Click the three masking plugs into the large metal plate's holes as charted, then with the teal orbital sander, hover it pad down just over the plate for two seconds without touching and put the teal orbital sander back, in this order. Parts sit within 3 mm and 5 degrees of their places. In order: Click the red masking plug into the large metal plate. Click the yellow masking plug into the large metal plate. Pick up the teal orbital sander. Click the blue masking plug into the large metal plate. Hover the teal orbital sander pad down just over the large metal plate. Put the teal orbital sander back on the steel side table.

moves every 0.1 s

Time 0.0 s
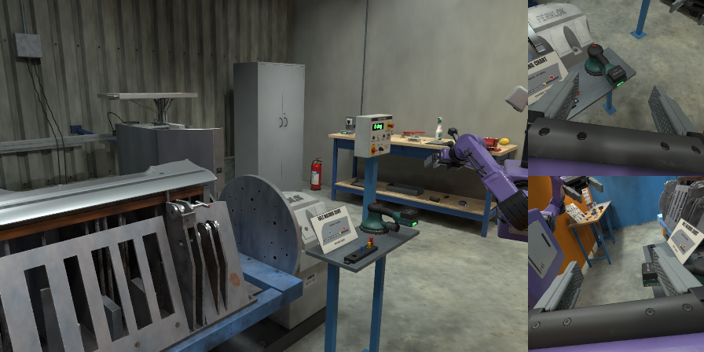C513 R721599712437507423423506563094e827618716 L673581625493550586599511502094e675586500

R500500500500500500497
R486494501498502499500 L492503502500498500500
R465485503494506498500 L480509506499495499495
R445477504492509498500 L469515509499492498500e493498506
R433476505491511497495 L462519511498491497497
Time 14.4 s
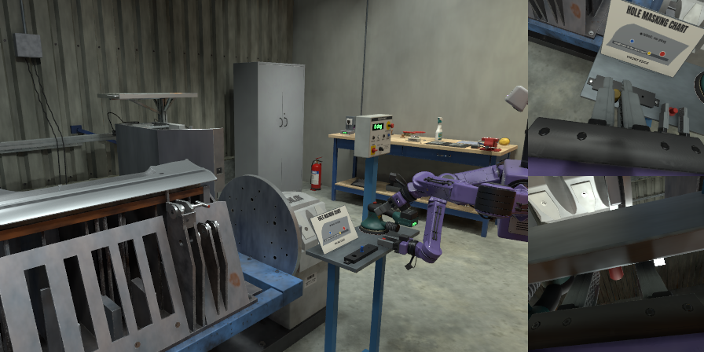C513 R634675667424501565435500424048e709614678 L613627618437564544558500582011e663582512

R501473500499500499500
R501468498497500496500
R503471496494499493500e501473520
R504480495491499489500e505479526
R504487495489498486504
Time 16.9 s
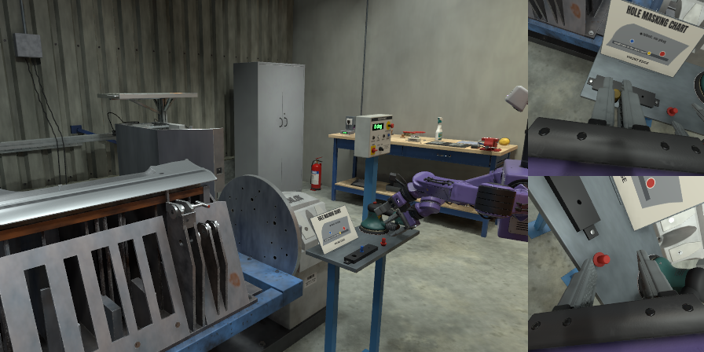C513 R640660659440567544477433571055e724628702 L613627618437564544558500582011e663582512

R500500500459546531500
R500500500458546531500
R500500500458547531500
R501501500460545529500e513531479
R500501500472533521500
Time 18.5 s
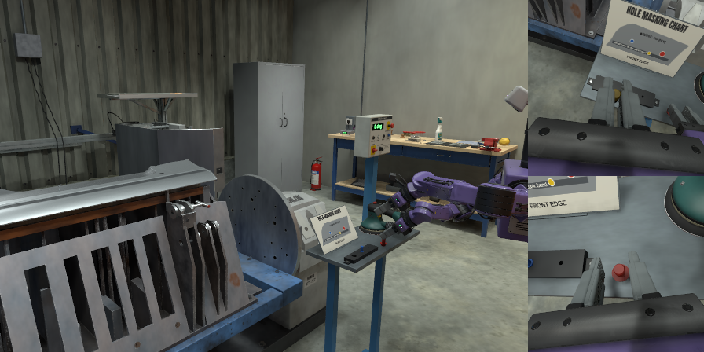C513 R636670664440567544559500581034e734649692 L613627618437564544558500582011e663583512

R497515503
hold
hold
R501501500500500500466
hold
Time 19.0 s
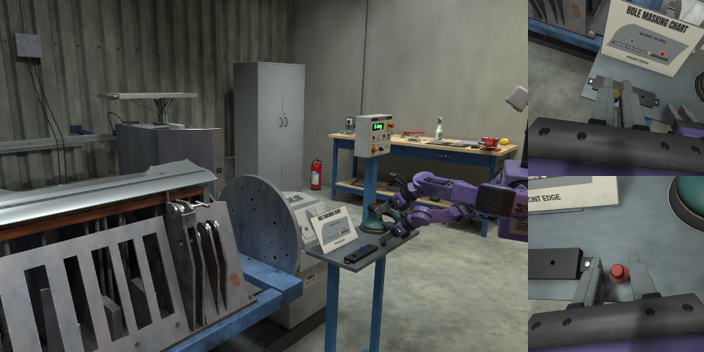C513 R635675666440567544558500581023e735650691 L613627618437564544558500582011e663583512

hold
R500500501
R500497501
R500484501
R500467500
R501451499e485482508
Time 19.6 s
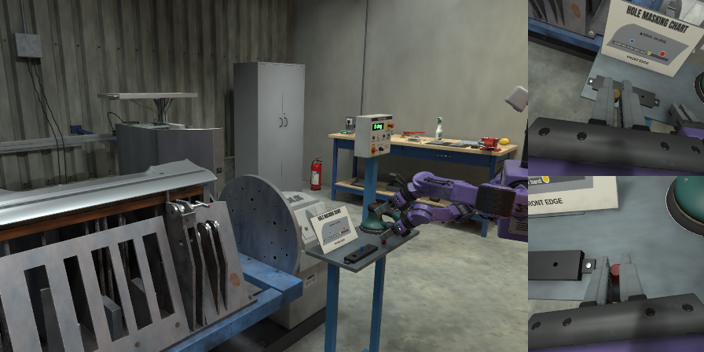C513 R635671666439567544558500581015e734649692 L613627618437564544558500582011e663583512

R502442498500501500500e481476508
R504435497e478471509
R507430497500502500500e476464511 L502498503
R513429503500502500500e479459518 L512491519500504500500
R519432512500503500500e486458525 L524482537500508500500
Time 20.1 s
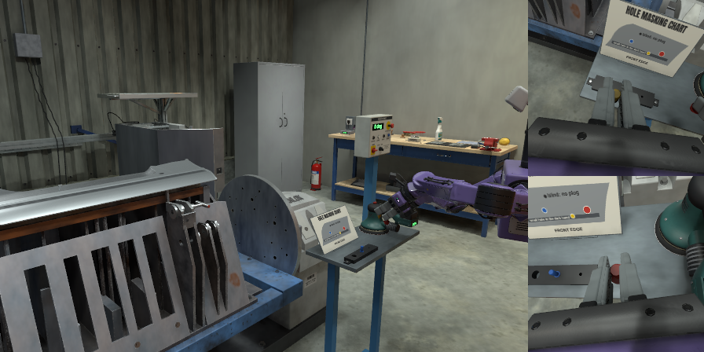C513 R637645665440566544559500580015e726637696 L613626619437564545558500581011e663582513

R528442527e500463535 L534476552501511500500
R535453540500503500500e513471541 L538473560501513500500
R540465551e527480546 L539473561501513500500
R543472555500503500500e535486545 L539472561501513501500
R544477557e542491543 L540472560501513501500
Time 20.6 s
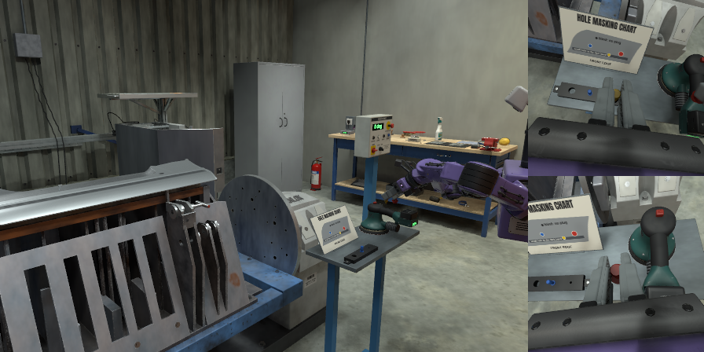C513 R650627680441566546562501579015e731627712 L627616642445564554570500571011e657569529

R544479558501503499500e547488543 L540472560501513500500
R544480559501503499500e552482543 L540472560501514500500
R544479559e558475542 L538473557501513500500
R545479559500503500500e565471539 L527481541501510500500
R545479558e570470533 L515489522
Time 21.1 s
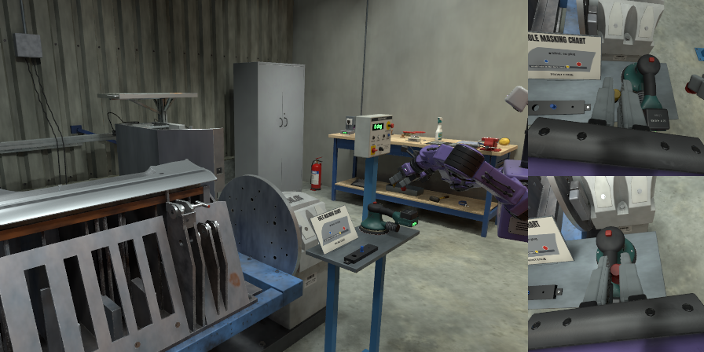C513 R667618703442566548564500577015e753620729 L642605665455563563582500558011e656560547

R545479558500503500500e573469526
R544479556e577467519
R544478556501502500500e580465511
R544479557501502500500e582463503 L500500500
R544479557500502500500e581461495
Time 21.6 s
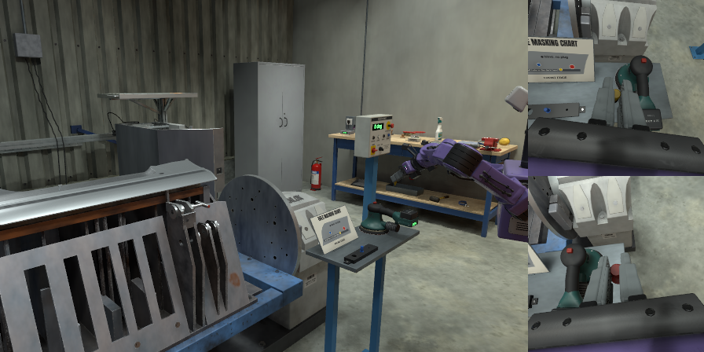C513 R685610727444565551566499575015e784606737 L644604667457563565583499556011e656560548

R542480554e574465487
R531485539499502500500e552476486
R517491521
hold
hold
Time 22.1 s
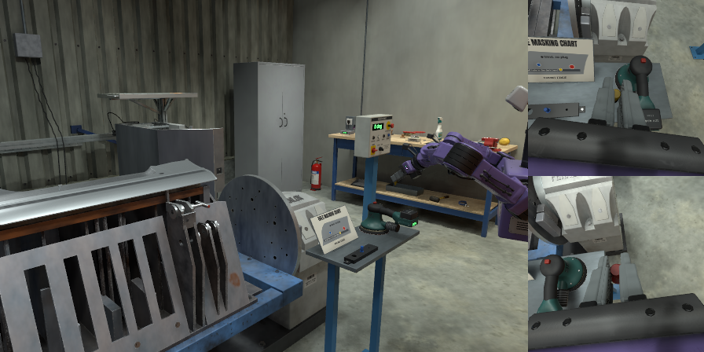C513 R697604741445566551568500573015e803597733 L644604667457563565583500556011e656560549

hold
hold
R501498500 L501498500
R500493500e502492499 L501492500e500493500
R500485500e502484499 L500485500e500485500
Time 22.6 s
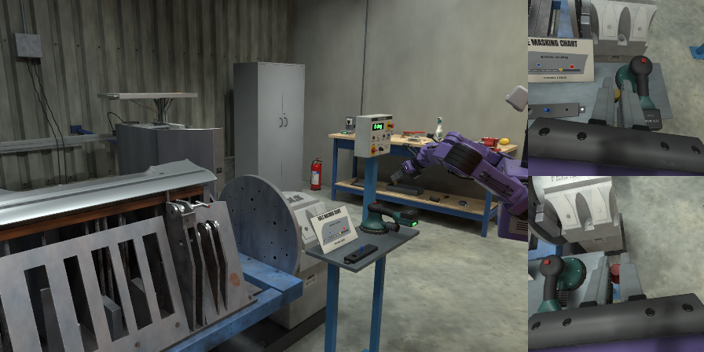C513 R697604741445566551568500573015e803597733 L644604667457563565583500556011e656560549

R500476500e501476500 L500475500e501476500
R500468499e499474500 L500468499e501472499
R500466499e498472501 L500466499e501470499
R500467500e499471500 L500467500e501470500
R500471500e500472500 L500471500e500471500
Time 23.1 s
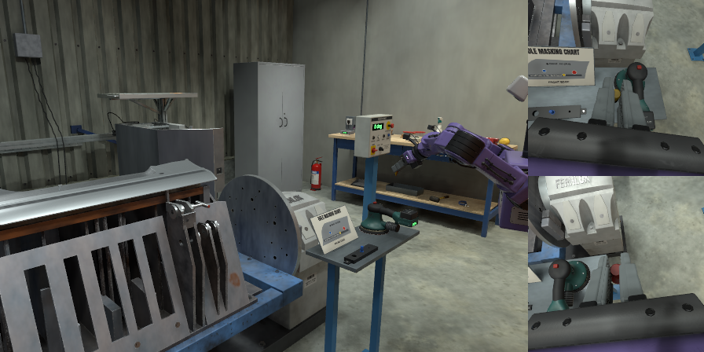C513 R697593741445566551568500573015e802586734 L644593667457563565583500556011e656549548

R500472500e501472500 L500472500e500471500
R500471500e501471500 L500471500e500471500
R500471500e501471500 L500472500e500472500
R500472500e501472500 L500472500e500473500
R500476500e502474499 L500476500e499474500
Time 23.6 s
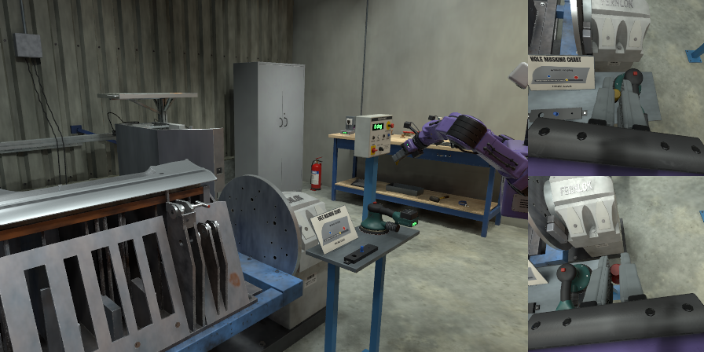C513 R697581741445566551568500573015e802575734 L644581667457563565583500556011e656537548

R500481500e504475499 L500481500e499476501
Le499485501
hold
hold
hold
hold
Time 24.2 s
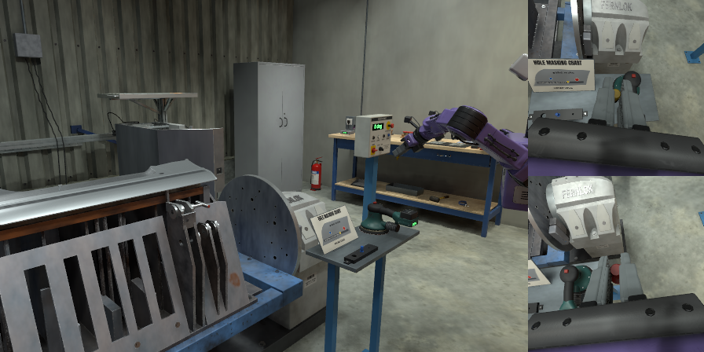C513 R697576741445566552568500573015e803568733 L644576667457563565583500556011e656532549

B501500505
B502500512
B503500522
R498500499 L498500499 B505500530
B506500539
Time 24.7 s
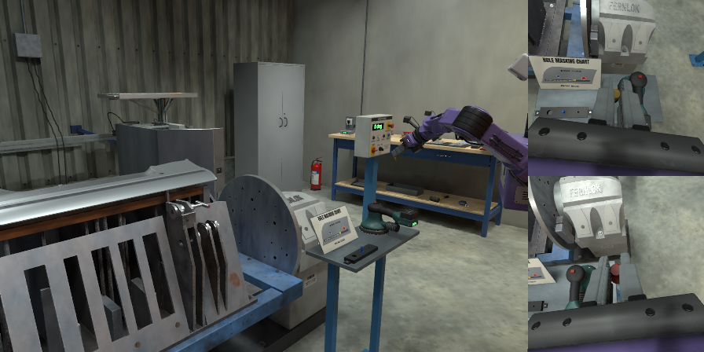C513 R688576738442566548564500577015e795568736 L640576661453563562580500560011e658532544

B508500547
R499500499 L499500499 B509500554
R499499499 B510501560
L500500498 B510501566
B511501572
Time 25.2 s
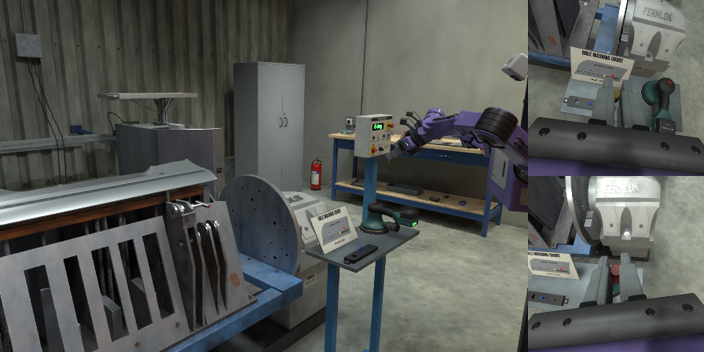C513 R659576723434566536548500588015e764569742 L626576638442563552566500575011e667532526

B513501576
R500500498 L500499499500499500500 B514501581
L499500499 B514501584
R499500499500499501500 B514501586
R500499499 B514501587
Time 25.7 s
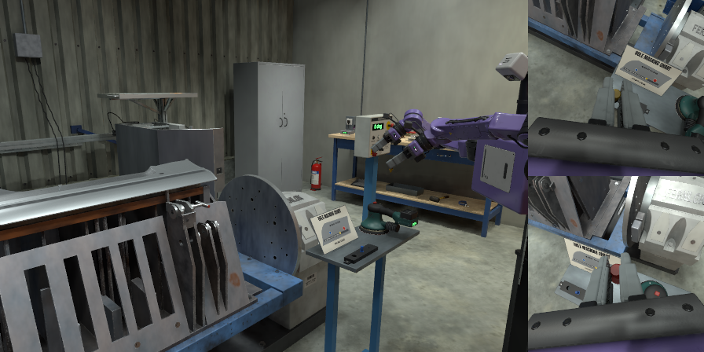C513 R622576690426566516521500598015e718569739 L615576599429563533542500591011e687532504

B514501588
R501499499500500500500 B514501589
B514501587
B514501585
B513501581
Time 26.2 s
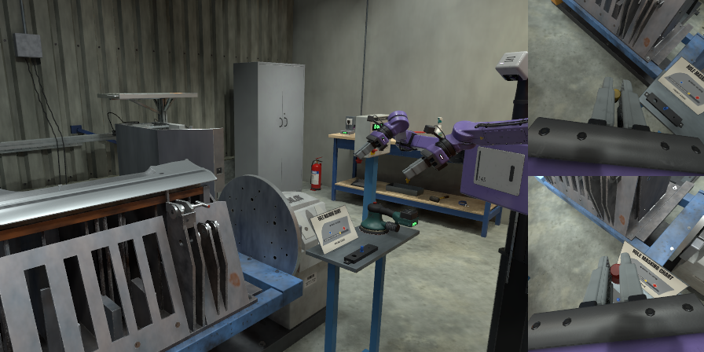C513 R596576646425565492489500599015e672569721 L617576557423563510512500599011e714532488

B513501578
B512501573
B511501568
R501500501 B510501562
L500499501 B509501555
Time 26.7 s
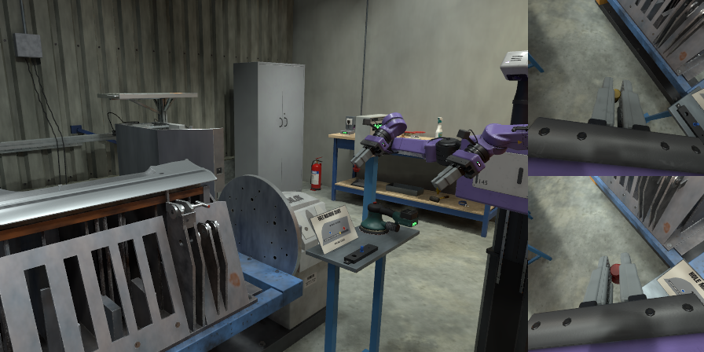C513 R585576604429565473464500593015e639569696 L628576524423563490486499599011e739532482

B508501547
L500499502 B506501540
B505501532
R500499502 B504501523
L500500501 B503501514
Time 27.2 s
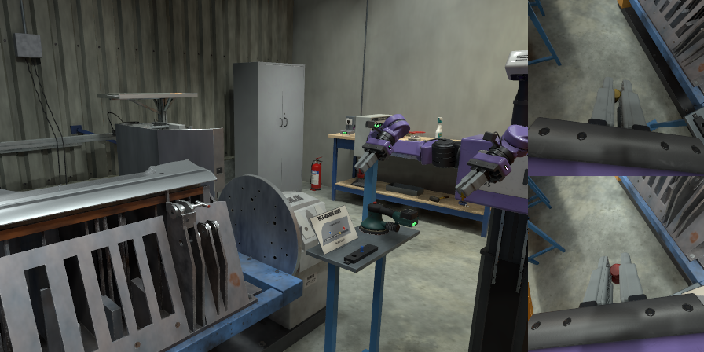C513 R584576582433565464452500588015e625569680 L637576508425563479473499596011e753531482

R500500502 L499500502
R500500502 B502501500
B506501496
B512500493
L499501498500501500500 B518500488
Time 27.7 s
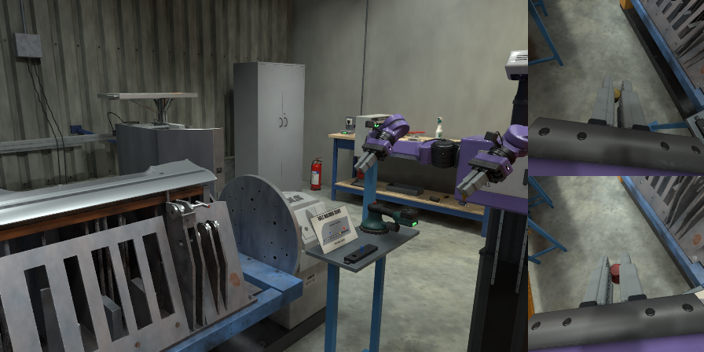C513 R582575580434565463452500588015e623568678 L636575507425562479472500596011e751531480

B523500484
B528500481
B533500478
R499500501 L499500501 B538499475
B542499471
